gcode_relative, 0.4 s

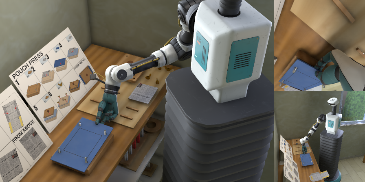R 377 -268 834, 66 72 -21, -19 -10 -98, 0, tips 15 41 123, 25 52 126, 9 54 126, -10 43 56, -22 42 51. Base. Camera 603 937 2001, -24 -73 -63, -94 33 -1

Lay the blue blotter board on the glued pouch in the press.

G91 G1 X0.6 Y0.1 Z-4.7 A-7.8 B6.9 C-0.4 S0.0
M100 (middle) -0.8 -1.4 -1.1
